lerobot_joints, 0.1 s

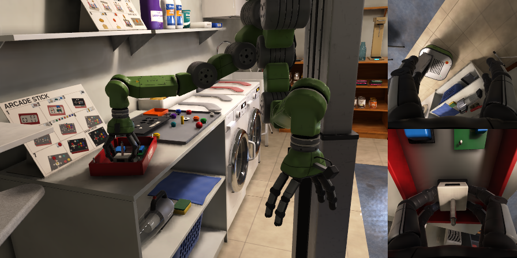R joints -20 28 30 35 147 108 -13, 608 6 46, 5 5 -100, -100 3 -5, 50, tips 18 -32 146, 18 34 146, -18 34 146, -18 -32 146. L joints 89 -44 53 103 120 148 -126, 86 440 75, 0 0 -100, 92 39 0, 126, tips 18 74 147, 18 -74 147, -18 -74 147, -18 74 147. Torso joints 799. Base. Camera 294 1099 477, 4 -96 -29, -100 -3 -5
{"right_j1.pos": -20.3, "right_j2.pos": 28.1, "right_j3.pos": 29.6, "right_j4.pos": 35.3, "right_j5.pos": 147.1, "right_j6.pos": 108.2, "right_j7.pos": -12.7, "right_grip.pos": 40, "right_thumb_x.pos": 18.4, "right_thumb_y.pos": -32.3, "right_thumb_z.pos": 146.3, "right_index_x.pos": 18.4, "right_index_y.pos": 34.2, "right_index_z.pos": 146.3, "right_middle_x.pos": -18.4, "right_middle_y.pos": 34.2, "right_middle_z.pos": 146.3, "right_ring_x.pos": -18.4, "right_ring_y.pos": -32.3, "right_ring_z.pos": 146.4, "left_j1.pos": 89.1, "left_j2.pos": -43.8, "left_j3.pos": 52.8, "left_j4.pos": 103.5, "left_j5.pos": 120.2, "left_j6.pos": 147.6, "left_j7.pos": -126.2, "left_grip.pos": 100, "left_thumb_x.pos": 18.4, "left_thumb_y.pos": 74.0, "left_thumb_z.pos": 146.6, "left_index_x.pos": 18.4, "left_index_y.pos": -74.0, "left_index_z.pos": 146.6, "left_middle_x.pos": -18.4, "left_middle_y.pos": -74.0, "left_middle_z.pos": 146.5, "left_ring_x.pos": -18.4, "left_ring_y.pos": 74.1, "left_ring_z.pos": 146.5, "t1.pos": 798.9, "forward.pos": 0.0, "left.pos": 0.0, "turn_left.pos": 0.0}

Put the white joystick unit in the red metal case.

{"right_j1.pos": -20.7, "right_j2.pos": 32.0, "right_j3.pos": 27.2, "right_j4.pos": 31.9, "right_j5.pos": 146.0, "right_j6.pos": 108.5, "right_j7.pos": -12.5, "right_grip.pos": 28, "right_thumb_x.pos": 18.4, "right_thumb_y.pos": -19.4, "right_thumb_z.pos": 143.3, "right_index_x.pos": 18.4, "right_index_y.pos": 14.8, "right_index_z.pos": 141.9, "right_middle_x.pos": -18.4, "right_middle_y.pos": 15.8, "right_middle_z.pos": 142.3, "right_ring_x.pos": -18.4, "right_ring_y.pos": -13.3, "right_ring_z.pos": 141.5, "left_j1.pos": 89.1, "left_j2.pos": -43.8, "left_j3.pos": 52.9, "left_j4.pos": 103.5, "left_j5.pos": 120.2, "left_j6.pos": 147.6, "left_j7.pos": -126.3, "left_grip.pos": 100, "left_thumb_x.pos": 18.4, "left_thumb_y.pos": 74.0, "left_thumb_z.pos": 146.6, "left_index_x.pos": 18.4, "left_index_y.pos": -74.1, "left_index_z.pos": 146.5, "left_middle_x.pos": -18.4, "left_middle_y.pos": -74.1, "left_middle_z.pos": 146.5, "left_ring_x.pos": -18.4, "left_ring_y.pos": 74.1, "left_ring_z.pos": 146.5, "t1.pos": 798.8, "forward.pos": 0.0, "left.pos": -0.1, "turn_left.pos": 0.0}
